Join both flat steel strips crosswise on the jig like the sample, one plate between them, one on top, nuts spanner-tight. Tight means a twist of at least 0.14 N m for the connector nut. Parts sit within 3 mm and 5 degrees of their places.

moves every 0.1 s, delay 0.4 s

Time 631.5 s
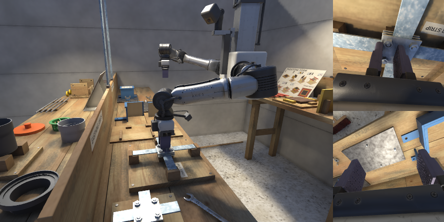C517 R499534569500600500499500400094e528500645 L504582406499600500523500403022e587520398

L471499489
L493499488
L522500494
L539501504
L529501511
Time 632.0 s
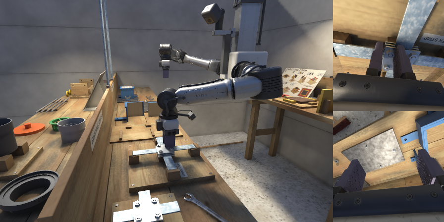C517 R500534568500600500500500400094e528500645 L500582407500600500523500403021e579520400

L507500512
L478500505e478494507
L461500496e464492511
L471499489e475496508
L494499487e497499501
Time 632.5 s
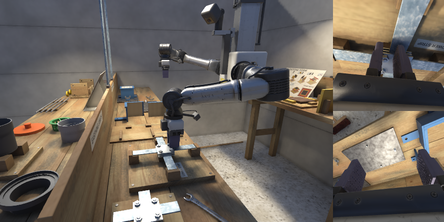C517 R500534569500600500500500400094e528500645 L510582409500600500523500403021e588521397

L522500495
L538501505
L529501511
L507501513
L478500506
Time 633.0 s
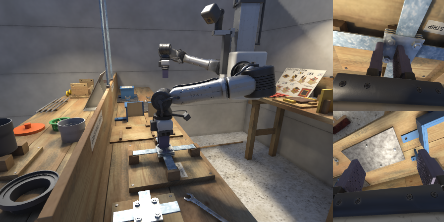C517 R499534569500600500500500400094e528500645 L500581405500600500523500403022e583519399

L461499496
L470499489
L493499487
L522500494
L538501504
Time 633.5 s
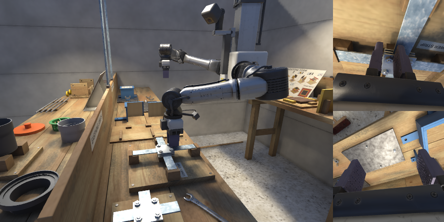C517 R500534568500600500500500400094e528500644 L504582408500600500523499403022e581520399

L529502511
L509501513
L489499504
L480499494
Re500501500 L486500493e487495504
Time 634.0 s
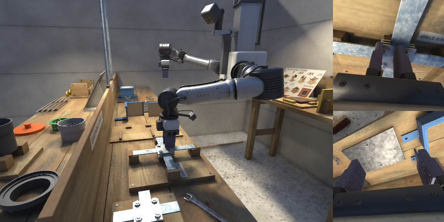C517 R499534569500600500500500400094e528500645 L508582407499600500523500403021e589521397

hold
hold
hold
L500500500500500500488
hold
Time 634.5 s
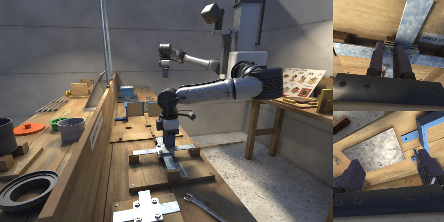C517 R499534569500600500500500400094e528501645 L504582407500600500523500403021e584520398

L500500500
hold
hold
hold
L500500500500503500500
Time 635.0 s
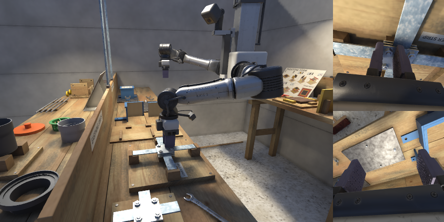C517 R499534569500600500500500400094e528501645 L504582407500600500523500403021e584520398

L500500500500517500500
L500500500500532500500
L500500500500540500500
L500500500500539500500
L500500500500524500504
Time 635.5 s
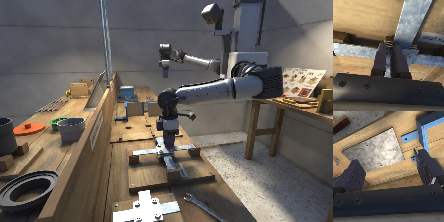C517 R500534569500600500500500400094e528501645 L504582407500600500518500402013e584520398

hold
L500500500500501500500
hold
hold
hold
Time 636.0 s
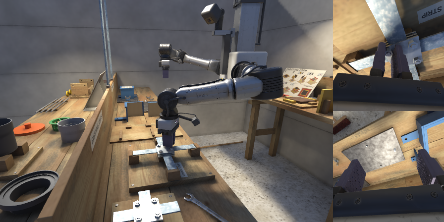C517 R500534569500600500500500400094e528501645 L504582407500600500462500408014e584520398

L500500500500500500510
L500500500500500500507
hold
hold
L501495498500497500500
L502485494500492500500
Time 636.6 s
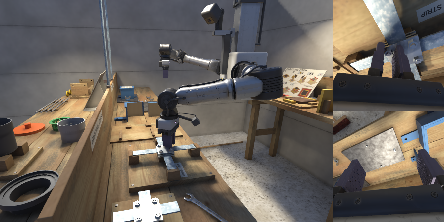C517 R500534569500600500500500400094e528501645 L504582407500600500461500408024e584520398

L504482486500481500505
L507488475500466500500
L510495468500456500500
L512501466500452500500
L512504465500452500500
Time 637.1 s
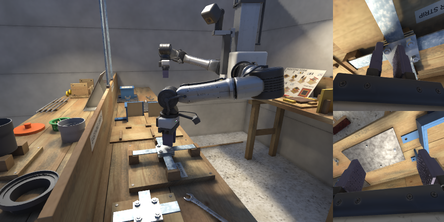C517 R500534569500600500500500400094e528501645 L505578405500600500470500404021e586520398

L511505465500452500500e507500500
L510505466500452500500e505499500
L510505466500452500500e504501500
L511506465500452500500e503502499
L512505465499451500500e501501500
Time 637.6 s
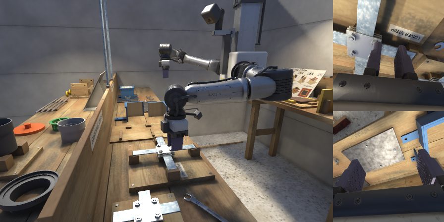C517 R500534569500600500500500400094e528500645 L511577387500600500553500415026e592521397

L511505466499451500500e499501500
L510506466500452500500e496501501
L510508466500453500500e493501502
L511510467500455500500e491502502
L509513474499463500500e490503501
